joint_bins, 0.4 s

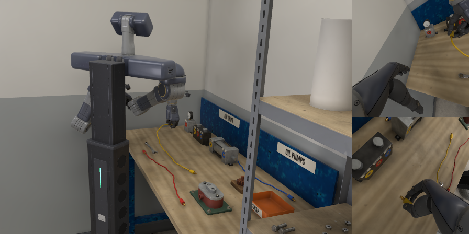R joints -67 64 72 74 -62 -100 128, 491 29 105, 35 43 -83, -53 -64 -56, 8, tips 19 33 125, 24 58 126, 6 55 124, -10 43 56, -22 42 51. L joints 92 29 -72 136 35 -101 9, 357 281 182, 0 0 -100, -100 0 0, 96, tips 15 12 123, 21 -106 124, 4 -106 125, -13 -107 122, -28 -104 102. Torso joints 655. Base. Camera -1256 -1029 745, 83 49 -28, 52 -86 3

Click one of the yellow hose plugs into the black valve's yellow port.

133 124 127 124 130 134 124 0 128 128 128 128 128 128 128 128 128 128 128 128 128 128 128 128 128 128 128 128 128 128 255 128 128 128 128 128 128 128 128 128 128 128 128 128 128 128 128 128 128 128
